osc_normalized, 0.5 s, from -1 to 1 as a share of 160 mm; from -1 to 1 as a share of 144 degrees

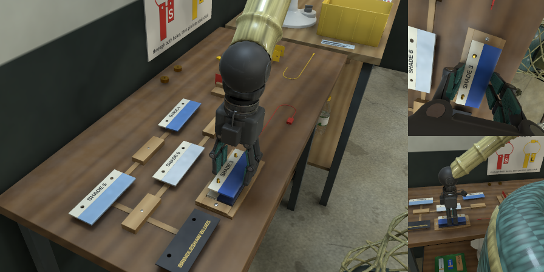R 537 197 49, 0 0 -100, -100 0 0, 55. Camera 340 752 580, 35 -71 -61, -89 -46 3

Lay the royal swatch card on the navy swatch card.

[0.003, -0.001, -0.087, 0.000, 0.000, 0.000, 0.22]
